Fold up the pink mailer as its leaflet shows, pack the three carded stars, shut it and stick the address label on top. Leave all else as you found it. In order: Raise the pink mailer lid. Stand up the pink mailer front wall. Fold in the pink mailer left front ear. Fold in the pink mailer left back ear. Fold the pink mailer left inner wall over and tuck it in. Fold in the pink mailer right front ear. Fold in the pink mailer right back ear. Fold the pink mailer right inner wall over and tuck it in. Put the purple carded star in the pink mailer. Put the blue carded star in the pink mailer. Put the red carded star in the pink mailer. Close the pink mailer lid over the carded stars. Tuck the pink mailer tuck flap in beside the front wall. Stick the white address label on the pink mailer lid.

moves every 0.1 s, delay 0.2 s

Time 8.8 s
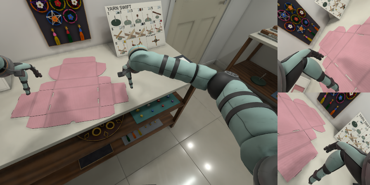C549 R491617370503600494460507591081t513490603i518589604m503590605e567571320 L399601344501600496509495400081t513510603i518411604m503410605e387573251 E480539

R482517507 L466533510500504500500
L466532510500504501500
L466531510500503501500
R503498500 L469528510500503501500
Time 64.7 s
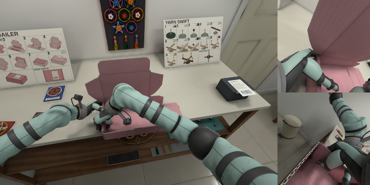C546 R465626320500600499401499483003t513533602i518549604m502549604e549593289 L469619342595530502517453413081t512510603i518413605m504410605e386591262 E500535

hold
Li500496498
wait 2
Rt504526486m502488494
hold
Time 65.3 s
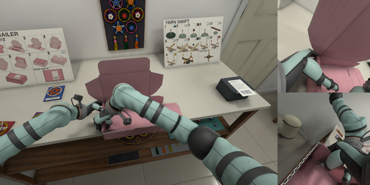C546 R465626321500600499401499483003t513533602i518549604m502549604e549592289 L469619342595530503517453413081t512510603i518412604m504410605e386591261 E500535

hold
hold
hold
hold
Li499496498
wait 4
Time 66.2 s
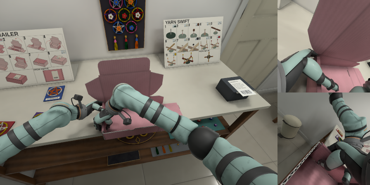C546 R465626321500600499401499483003t513533602i518549604m504549604e549593289 L469619342595530503517453413081t512510603i518410604m504410605e386591261 E500535

hold
Li501497498
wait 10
Li500497498
Li500497498
Rt503525486 Li500497498
Li500497498
Li500497498
hold
Li500496497
hold
Li500496497
hold
Li500496497
hold
hold
hold
hold
hold
hold
Li501497498
Li501497498
Li501497498
Li500498498
Li500498498
Li500498498
Li500497498
Li500497498
hold
hold
Li500497497
hold
Li500499499
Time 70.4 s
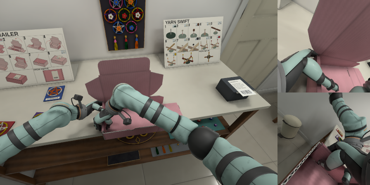C546 R465626321500600499401499483003t513533602i518549604m504549604e549592289 L469619342595530503517453413081t512510603i518410604m504410605e386591261 E500535

Li500502501
Li500503502
Li500504502
Li500502501
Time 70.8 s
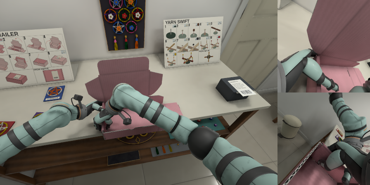C546 R465626321500600499401499483003t513533602i518549604m504549604e549592289 L469619342595530503517453413081t512510603i518408603m504410605e386591261 E500535

hold
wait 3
Rt503525488i499482491
hold
hold
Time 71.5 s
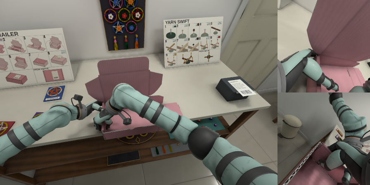C546 R465626321500600499401499483003t513533602i518549604m504549604e548592289 L469619342595530503517453413081t512510603i518411604m504410605e386591261 E500535

hold
Rt504526486
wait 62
R501499499t504523488i500484492m500490495 L492496497
R501500499t503517493i500488495m500493497 L484493496501500501500
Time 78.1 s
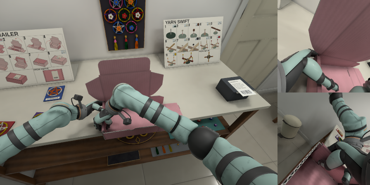C546 R465626321500600499401500483003t513533603i517548603m504549604e548592289 L469619342595530503517453413081t512510603i518411604m504410605e386591261 E500535

Rt503513495i500491496m500494497 L483494496506499501500
Rt502510496i500493497 L486497497510499502500
Rt502508497i500494498m500495498 L492502498507500502500
Rt501507498i500495498 L497507499
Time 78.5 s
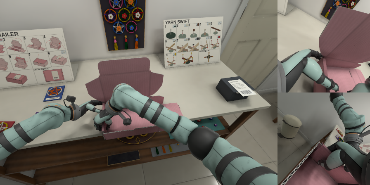C546 R465627321500600499401500483004t513532603i517549604m503549604e548593289 L462618341595531505518459411081t512510603i518411604m504410605e383589258 E500535

Rt501506498i500496499m500496498 L500510499501500500500
Rt501505498i500497499 L501511499
Rt501507498i500495499m501494498 L501508499
Rm501495498
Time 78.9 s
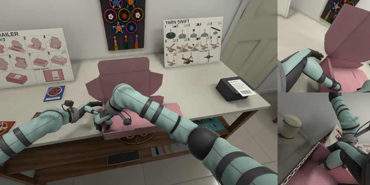C546 R465627321500600499401500483006t513531603i518549604m503549604e548593290 L460621342595531507518463409081t521514602i518411604m504410605e383590256 E500535

Ri500496499 Lt490495501
Rt501507498 Lt489494501
Lt487494502
Lt486493502
Lt484492502
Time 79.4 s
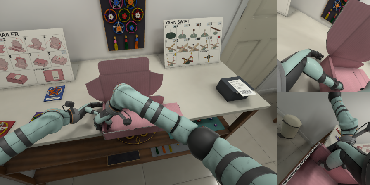C546 R465627321500600499401499483005t513531604i518549604m504549604e548593290 L460622342595531506518462409081t523514602i518411604m504410605e383591256 E500535

Lt483490502
Lt482488502
Lt480487501
Lt479486501
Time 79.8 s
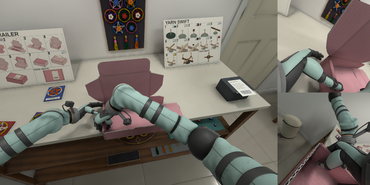C546 R465627321500600499401499483006t513531604i518549604m504549604e548593290 L460622342595531506518462409081t522514602i518411604m504410605e383590256 E500535

Lt479486501
Lt478487500
Lt477488500
Lt477489499
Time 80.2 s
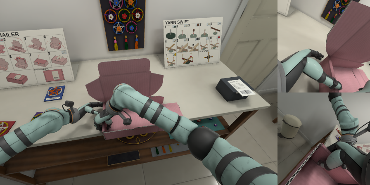C546 R465627321500600499401499483006t513531604i518549604m504549604e548593290 L460621342595530506518462409081t520512603i518411604m504410605e383590257 E500535

Lt477490499
hold
Lt478491498
hold
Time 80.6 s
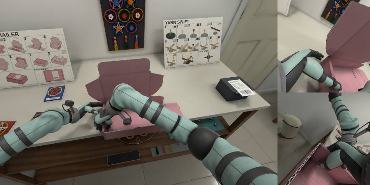C546 R465627321500600499401499483006t513531604i518549604m504549604e548593290 L460621342595530506518461410081t519513602i518411604m504410605e383590257 E500535

Lt479489499
Lt479490499
Lt480490499
Lt481490500
Lt482490500
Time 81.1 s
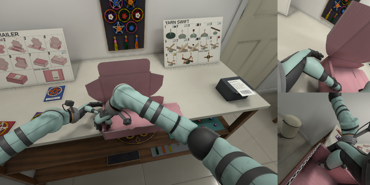C546 R465627321500600499401499483006t513531604i518549604m504549604e548593290 L460621342595530506518461410081t519514601i518411604m504410605e383590257 E500535

Lt483490500
Lt485490501
L501503498502500501500t485490501
Lt486491501
Lt487491501
Rt502506499i499497499m500497499 L500502498t488491501
R501496499t501502500i500499500m500499500 L487496493t489491501
R501493499t500499500i500501500m500501500 L469489487t491492501
R502480498 L463487482502502502500t493495500
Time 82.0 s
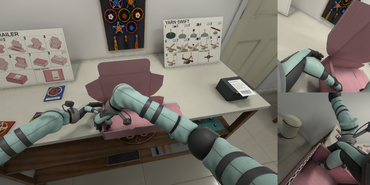C546 R465627321500600499401499483006t513531604i518549604m503549605e548593290 L459621341595530507519461410081t520513602i518411604m504410605e381589255 E500535

R504466497t500499500i500502500m500502500 L467490479502504503500t500502501
R505459497t500498500i500503500m500502500 L480492479503508505500t502504501
R506459497t500500499i500501500m500501500 L494493481504512508500t502504501
R521473497502501501500t500493500i500506501m500506500e524486510 L502493482504515510500t499502500
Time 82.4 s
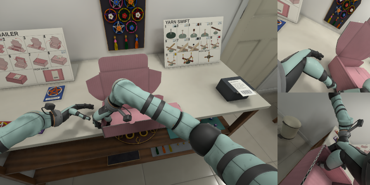C546 R466616320500600499401499483010t513528604i518550604m503551605e551587293 L444618334594534504517464408081t511508603i518411604m504410605e373580245 E500535

R541489496504503502500t500487500i500512501m500512500e546498503 L504492482503515510500t500501500
R552497495504504503500t500482501i500518501m500517501 L506492482503515510500
R554498494504503503500t500480500i500520500m500518500 L506491482504515511500
R554499494504503503500t500480500i500520500m500519500 L506491482504514510500
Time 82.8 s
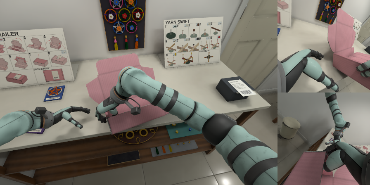C546 R475607319498600503401499485020t513523604i518556605m503556605e562584295 L444616326588546488503470405081t512511603i518411604m504410605e372577244 E500535

R553499494504504503500t500480500i500517500m500519500 L506492483504514510500
R553499494505504503500t500483498i499512499m500517500e547509475 L507492487505515510500
R553499495505503503500i500509498e545508471 L509491491506514509500
R554500495504503502500e543505468 L510491493507514509500
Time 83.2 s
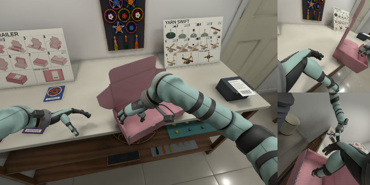C546 R497606317493599510401494491067t513500605i518581606m503579606e585589288 L446613318575560474486476404081t512511603i518411604m504410605e370572245 E500535

R554500495504504502500 L511491494507514509500
R553500495505504503500t500499500 L511491496508513508500
R553500494505503503500i500503499 L511491497509513508500
R550507495505503502500e529502457 L512491498509514508500
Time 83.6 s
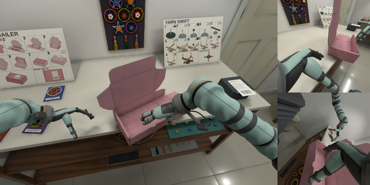C546 R523606315489598519401489497081t513490603i518586605m503590605e609591269 L449610315557574466466483407081t512511603i518411604m504410605e371569250 E500535

R546517496504503502500e520508457 L513490499508514508500
R534532498502502501500e508515463 L513491500508513509500
R520543500e496521473 L512492500509513509500
R509532500 L512493501509514508500
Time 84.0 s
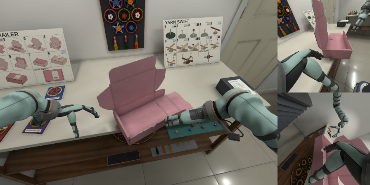C546 R543611314486595526401485500081t513489603i518588605m503590605e618594251 L454607314540585466449490414081t512511603i518411604m504410605e373569257 E500535

R503512499 L512494501509514508500
L515493504509513507500
L519493508509513507500
L523496514510513506500
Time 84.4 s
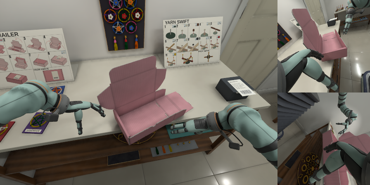C546 R547622314486595526401486500081t513489603i518588605m503590605e616598246 L459605315522594472434493426081t512511603i518411604m504410605e378569265 E500535

L525499520511513505500
L526501523511514505500
L526501524511514505500
L525501524511513504500
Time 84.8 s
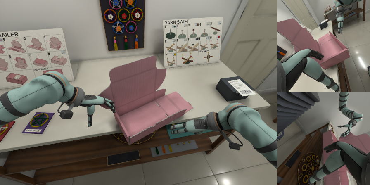C546 R547622314487596526401486500081t513489603i518588605m503590605e616598247 L469604323508598484420497440081t512511603i518411604m504410605e388573278 E500535

L525503524511513504500
L519520518508509503500
L511539511
L505557506e515537491
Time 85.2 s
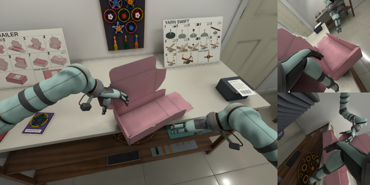C546 R547622314487595526401486500081t513489603i518588605m503590605e616598247 L480606335500600499410499457081t512511603i518411604m504410605e400576287 E500535

L503556507e513536489
L501547503
L500492502500500499500t500498501i500501501m500502501
Lm500502500
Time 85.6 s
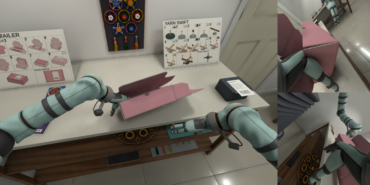C546 R547623315486595526401486500081t513489603i518588605m504590605e616599248 L482625339498600501409498458081t512511603i518411604m504410605e406589286 E500535

hold
hold
hold
L500500501502507500500t500495501i500502501m500503500
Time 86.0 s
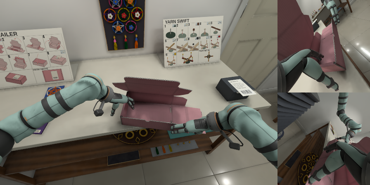C546 R547622313486596526401486500081t513489603i518588605m503590605e616598246 L482618338498600502409499458081t513509604i518412605m504412605e404583285 E500535

L501501502505513501500t500489501i500508501m500509501
L501501501507515501500t500486500i500512500m500513500
L502501500507516500500t500489500i500511500m500512500
L501501500507516500500t500490500i500510500m500511500
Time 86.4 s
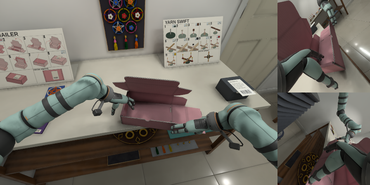C546 R547622314486596526401486500081t513489603i518588605m503590605e616598246 L483619339498600507405500470072t513502605i518417606m504417605e405584285 E500535

L501502501507515501500t500489500i500511500m500512500
L501503502506513501500t500487500i500511500m500512500
L501503502506512501500t500489500i500511500m500512500
L500505501505511500500t500497500i500506500m499504500
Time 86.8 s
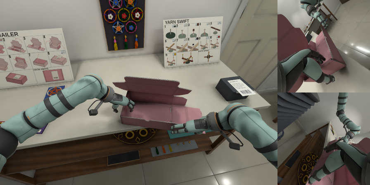C546 R547622314486595526401486500081t513489603i518588605m503590605e616598246 L484620340500598518400501494045t513489605i518431606m504432605e406585286 E500535

L500506501504509500500t500495499i500505499m500503499
L500506501504508500500t500499500i500503500m500502500
L500506500503508501500t500496500i500504500m500504500
L499503500502505501500t500495499i500504500m500502500
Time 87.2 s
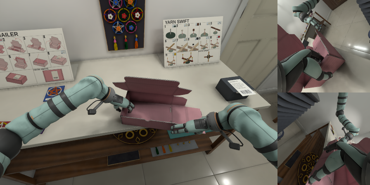C546 R547622314486595526401486500081t513489603i518588605m503590605e616598246 L484623341503597524400501510029t513481604i518440605m504439605e408587285 E500535

Lt501484496i499511497m500505498
Lt500497500i500502500m500501500
Lt501493499i500505499m500503500
L500499499t499507502i500500501m500503501
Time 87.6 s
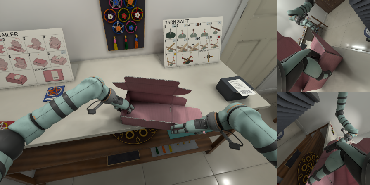C546 R547622314486595526401486500081t513489603i518588605m503590605e616598246 L484624342504596527401500516014t513472603i517447604m504444604e408588285 E500535

Li500503501
Lm500504500
Li500504500m500505500
Li500506500
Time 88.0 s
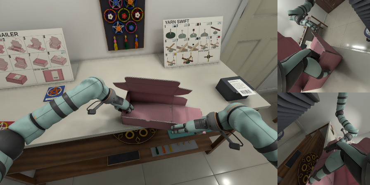C546 R547622314486595526401486500081t513489603i518588605m503590605e616598246 L484625342504596527401500516016t512476604i517449605m504447605e408588286 E500535

Li500506500m500505500
Li500505500m500505500
Li500505500m500505500
Lm500505500
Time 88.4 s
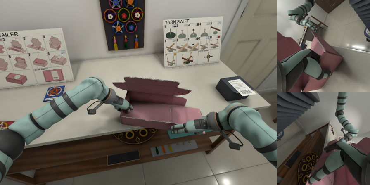C546 R547622314486595526401486500081t513489603i518588605m503590605e616598246 L484624342504596527401500516012t512478605i518454606m504452605e408588286 E500535

Lt501493498i500504498m500501499
Lt502484496i499509496m500503498
Lt503476492i499514493m500505497
Lt502476491i498516492m500506496
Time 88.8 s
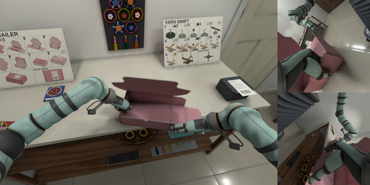C546 R547622314486595526401486500081t513489603i518588605m503590605e616598246 L484624342504596527401500516008t512478605i518457606m504456605e408588286 E500535

R500497499 Li499517492m500507496
R499489497
R499481496
R499479496
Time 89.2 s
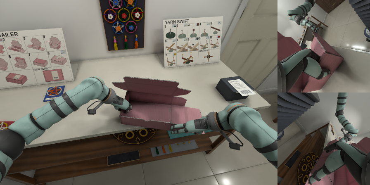C546 R547622314486596526401486500081t513489603i518588605m503590605e616598246 L484625342504596527401500516004t512474604i518457605m503457604e408588286 E500535

R499478495 L498498497
R499478495 L494498492500497500500
R496479496501500500500 L489498487500493500500
R482483501507500501500 L486499484500492500500
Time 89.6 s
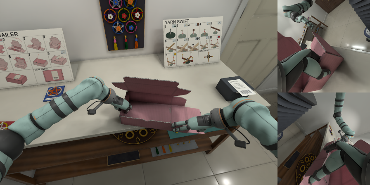C546 R546613312487595526401486500081t513489603i518588605m503590605e620591249 L484624341504596527401500515004t512474604i518457605m502457604e406588284 E500535

R466489506514500501500e479520512 L485499483500492500500
R459491508517500502500e472527514 L485499484500492500500
R459492508517501502500e470526513 L486499484500492500500
R459492508517501502500e467526513 L486499484500493500500
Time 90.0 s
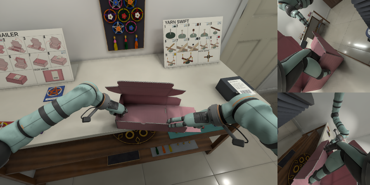C546 R536607314486591540401485498081t513489603i518588605m503590605e613597254 L478625335500596527400500502004t512474604i518458605m502457604e398589278 E500535

R459492508518501501500e464525511 L486498484500493500500
R459492508518500501500e461524509 L486499484500492500500
R459492508518500502500 L487499484500492500500
R459493508518501502500 L487499484500492500500
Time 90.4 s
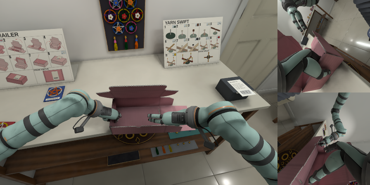C546 R519604319485577562401484495081t513489603i518588604m503590605e598608259 L471625328498596527400500491004t512474604i518458605m502457604e391589271 E500535

R462493508516501501500 L487499485500493500500
R477495504510500501500 L492498490500496500500
hold
hold
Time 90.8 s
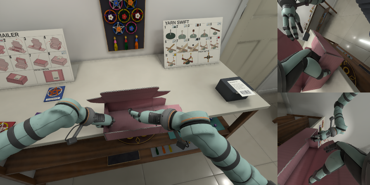C546 R502600324484560578402484492081t513489603i518588604m503590605e584615261 L466625322495596527402500480004t512474604i518458605m502457604e386588265 E500535

R501499499 L502499500
R500498501
R496495512500501500500 L500499501
R492491523500503500500e485495518 L499499502
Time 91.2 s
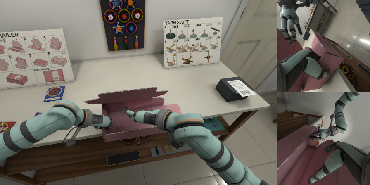C546 R501600324483559579402483492081t513489603i518588604m503590605e584615261 L466625322495596527402500479004t512474604i518458605m502457604e386588265 E500535

R492488528499503500500e483492523 L499499503
R493487528497502499500 L500499503
R494485528495501499500
R495485528493500499500
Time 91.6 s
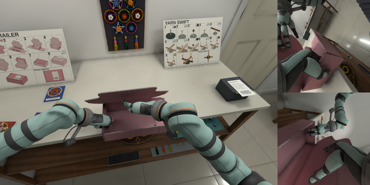C546 R499597333486560579402483495081t513489603i518588604m503590605e579612268 L465625323495596527402500479004t512474604i518458605m502457604e386588266 E500535

R495488529491500499500 L500499499
R495491530491501499500
R495495530490501498500
R495499529489500498500e483478521
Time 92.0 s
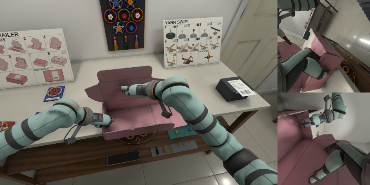C546 R496592347488570571401485498081t513489603i518588604m504590605e574600283 L465625323495596527402500479004t512474604i518458605m502457604e386588266 E500535

R496503528489500498500
R496504524490500499500
R498502514494500499500m499499500
hold
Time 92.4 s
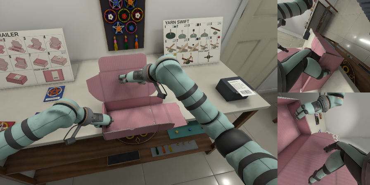C546 R494593359490580559401488500081t513489603i518588604m504590605e568592290 L465625323495596527402500479004t512474604i518458605m502457604e387588266 E500535

hold
hold
R499503507497500500500
R498508515494500499500
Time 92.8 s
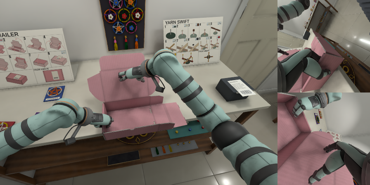C546 R493594362491583555401489500081t513489603i518588604m503590605e566589292 L465625323495596527402500479004t512474604i518458605m502457604e386588265 E500535

R497510517493500498500
R497510516493500498500
R498510512494500499500
R499510510494500499500
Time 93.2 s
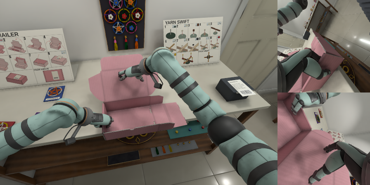C546 R492598368492587548400490500081t513489603i518588604m503590605e562585295 L465625323495596527402500479004t512474604i518458605m502457604e386588265 E500535

R499511509494500499500
R499511508495501499500
R499506505497501499500
hold
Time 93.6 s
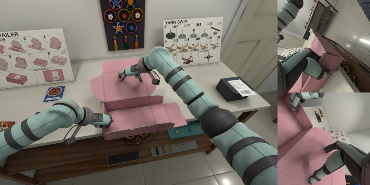C546 R491603373492592539400491501081t513489603i518588604m503590605e556579298 L465625323495596527402500479004t512474604i518458605m502457604e386588265 E500535

R501498499 Lt502477491i498517491m502508496
hold
hold
Lm500506497
